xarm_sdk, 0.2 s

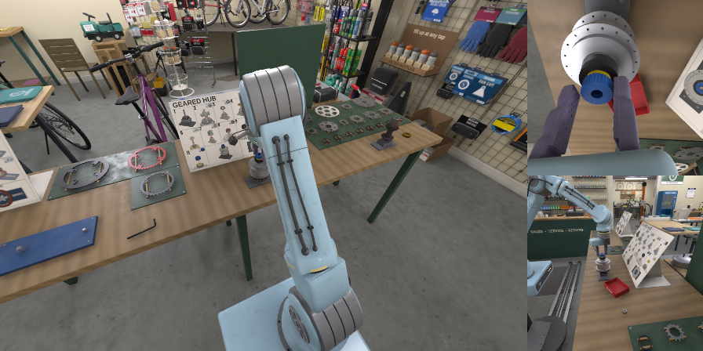R 595 -79 145, 0 1 -100, 95 32 0, 36. Camera 14 151 641, 65 -29 -71, -41 -91 0
arm.set_servo_cartesian([595.2, -79.3, 144.9, 179.9, -0.4, 108.6])
arm.set_gripper_position(420)

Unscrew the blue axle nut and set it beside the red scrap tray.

arm.set_servo_cartesian([595.7, -86.5, 144.6, 180.1, 0.0, 80.4])
